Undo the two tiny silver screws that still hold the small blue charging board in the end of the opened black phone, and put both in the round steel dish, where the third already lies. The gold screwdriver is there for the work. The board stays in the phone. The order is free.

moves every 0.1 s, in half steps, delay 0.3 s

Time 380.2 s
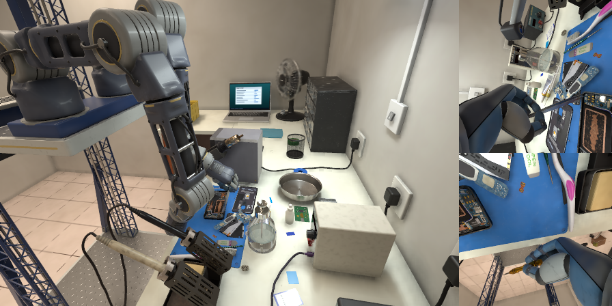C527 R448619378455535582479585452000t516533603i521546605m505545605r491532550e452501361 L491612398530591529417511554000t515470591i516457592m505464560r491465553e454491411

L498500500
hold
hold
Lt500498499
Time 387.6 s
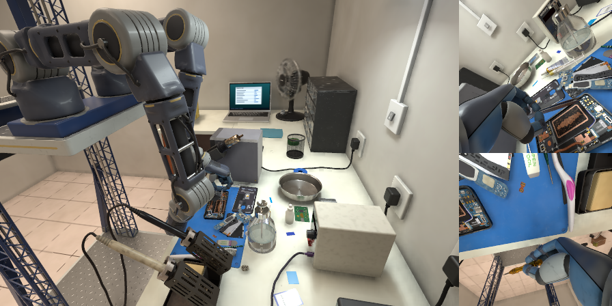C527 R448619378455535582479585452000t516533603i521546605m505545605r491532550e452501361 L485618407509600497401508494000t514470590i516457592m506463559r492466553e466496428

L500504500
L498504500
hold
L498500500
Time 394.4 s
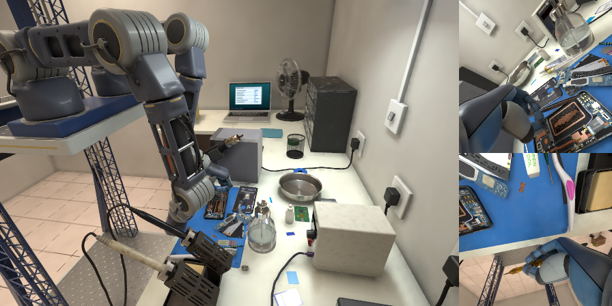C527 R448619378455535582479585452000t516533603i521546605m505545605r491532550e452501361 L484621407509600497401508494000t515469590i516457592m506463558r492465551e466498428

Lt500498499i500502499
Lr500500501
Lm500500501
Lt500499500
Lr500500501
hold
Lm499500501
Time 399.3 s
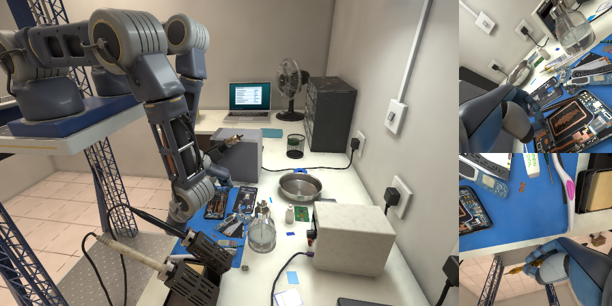C527 R448619378455535582479585452000t516533603i521546605m505545605r491532550e452501361 L485621408509600497401508494000t515469590i516457592m505463557r492466551e466499428

hold
L498496500
hold
L498494500
hold
L498496498
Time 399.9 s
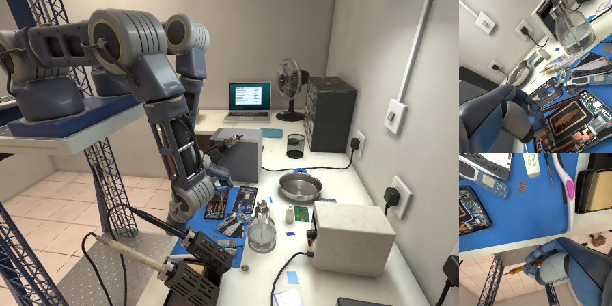C527 R448619378455535582479585452000t516533603i521546605m505545605r491532550e452501361 L485621408509600497401508494000t515469590i516458592m505463555r492465549e466499428

hold
L498498500
hold
Lt501495498i501505497
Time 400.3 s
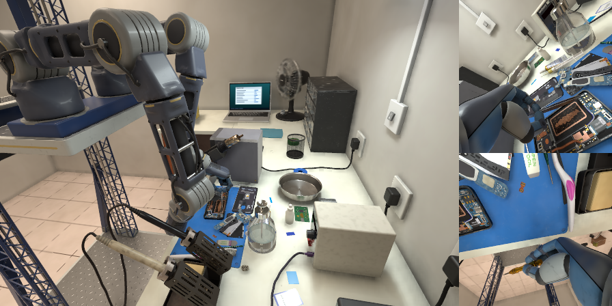C527 R448619378455535582479585452000t516533603i521546605m505545605r491532550e452501361 L484621408509600497401508494000t515469590i516458592m505463555r492465549e466498428

Lt501493497i501506496m500500499r500500499
Lm500499498r500499498
Li501507495
L498496500
L498494500i501507495
L498494498
hold
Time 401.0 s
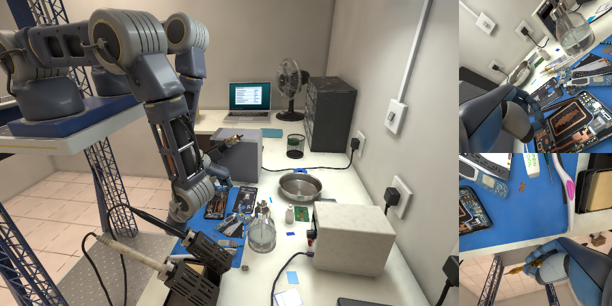C527 R448619378455535582479585452000t516533603i521546605m505545605r491532550e452501361 L484620408509600497401508494000t515469590i518458592m505462553r491464547e466498428

L498496498
hold
hold
hold
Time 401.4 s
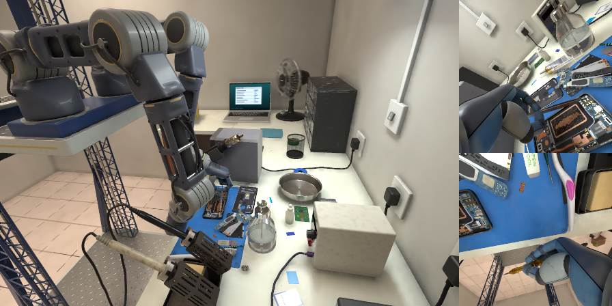C527 R448619378455535582479585452000t516533603i521546605m505545605r491532550e452501361 L484620407509600497401508494000t514469590i516458592m505462553r491464547e466498428

L502498502
hold
L500496500
L498494500
hold
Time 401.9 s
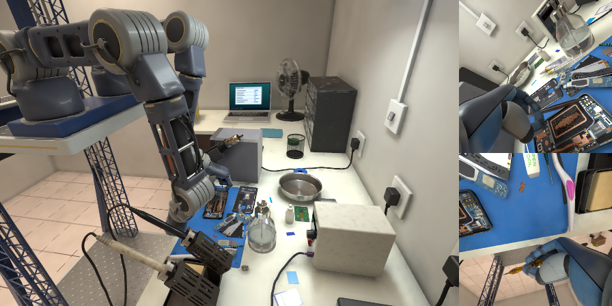C527 R448619378455535582479585452000t516533603i521546605m505545605r491532550e452501361 L484620407509600497401508494000t514469590i516457592m505462553r491464547e466497428

L500496500
L500494500
hold
Lt502493496i501507496
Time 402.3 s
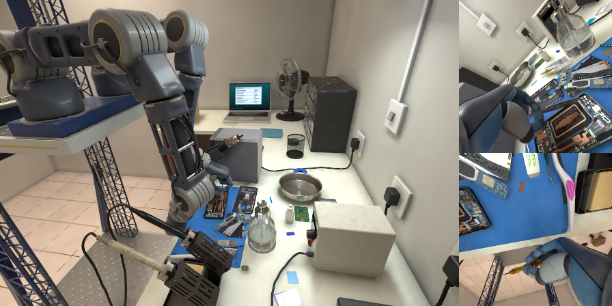C527 R448619378455535582479585452000t516533603i521546605m505545605r491532550e452501361 L485619407509600497401508494000t514469590i516458592m505462553r491464547e466497428

hold
hold
R500490498
R501482494 L496498501500498500500
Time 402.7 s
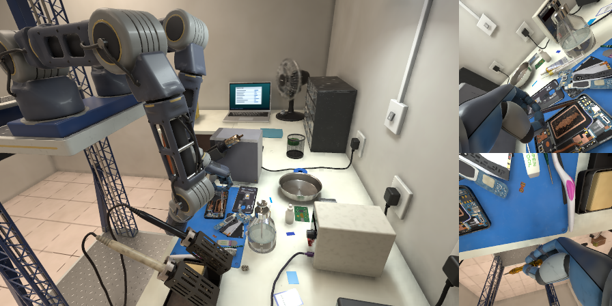C527 R448619378455535582479585452000t516533603i521546605m505545605r491532550e452501361 L485619407509600497401508494000t515469590i517458592m505462553r491464547e466496428

R501478492 L490498501500488500500e500504500
R501480494 L482498503500476500500e497508494
R499482496 L478498501500472500500t502492496i499507495
R499486496 L478496499500470500500
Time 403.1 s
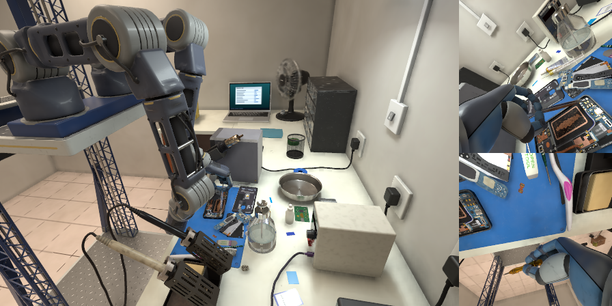C527 R449617377455535582479585452000t516533603i521546605m505545605r491532550e452498360 L484619407509600497401509492000t515469590i519458592m505462553r491464547e466497428

L480498499500470500500
L480498499500470500500i501506496
L479498497500470500500
L481498495500472500500
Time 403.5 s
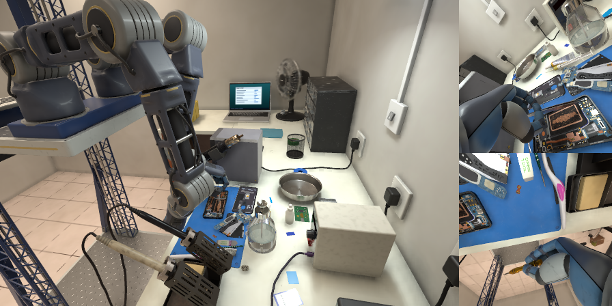C527 R449614376455535582479585452000t516533603i521546605m505545605r491532550e452496360 L481618407509600498404508474000t515469590i516458592m505462553r491464547e465498425

L488498498500482500500
hold
hold
hold
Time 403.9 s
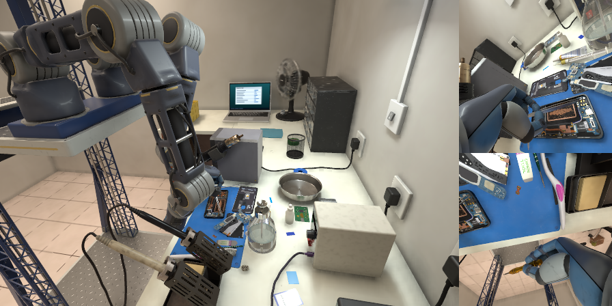C527 R449614376455535582479585452000t516533603i521546605m505545605r491532550e452496360 L476618406509600501413508452000t515469590i516457592m505462553r491464547e463499422

hold
L500500500
hold
L498500500
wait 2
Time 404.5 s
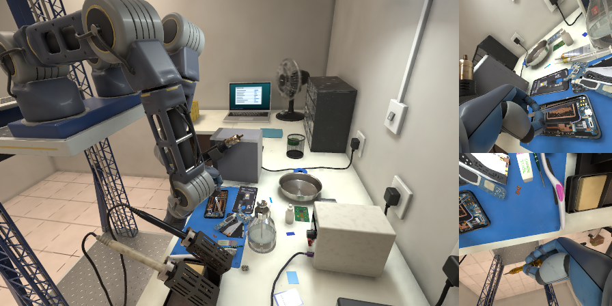C527 R449614376455535582479585452000t516533603i521546605m505545605r491532550e452496360 L476619406509600501413508451000t515469590i516457592m505462553r491464547e463500422

hold
Lt502494498i501505497m500500499
Lt502496498i501504497m500501500
Lt501497499i501503498m500501501r500501501
Lm500501503r500501502
hold
Lm500500503r500501502
hold
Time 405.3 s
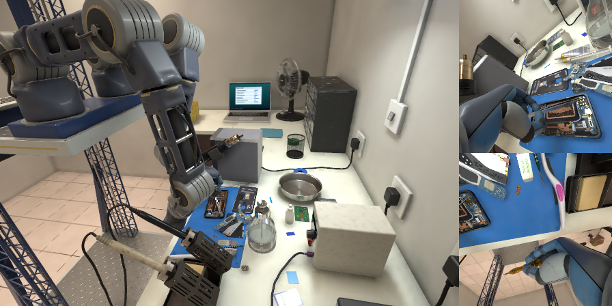C527 R449614376455535582479585452000t516533603i521546605m505545605r491532550e452496360 L476619406509600501413508451000t515469590i516457592m505463553r492464548e463500422

Lt500498499i500503498r500501502
Lm500500501
Lm500500502
Lr500500501
L498496502t500498499i500502499r500500501
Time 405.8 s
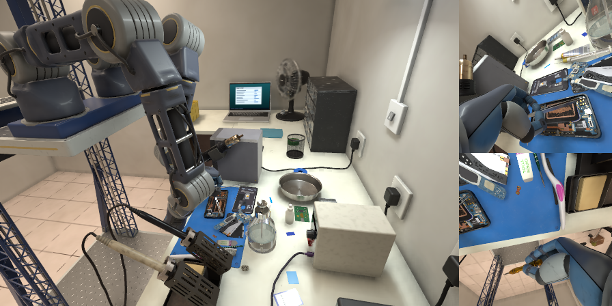C527 R449614376455535582479585452000t516533603i521546605m505545605r491532550e452496360 L476619406509600501413508451000t515469590i516457592m505463557r492466551e463500422

L498494502m500500501
L500492500m500500501r500500501
L500490500
L498486500m500500501r500500501
